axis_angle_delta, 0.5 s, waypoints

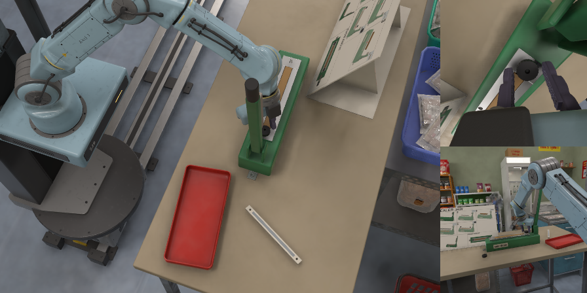R 671 87 95, 25 -23 -94, -69 -72 -1, 37. Base. Camera 823 -599 1329, -18 42 -89, 94 34 -3

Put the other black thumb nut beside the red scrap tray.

position: 0.7 -2.0 0.0; rotation: 0.00 0.00 -1.00 67.2
base: 0.0 0.0 0.0
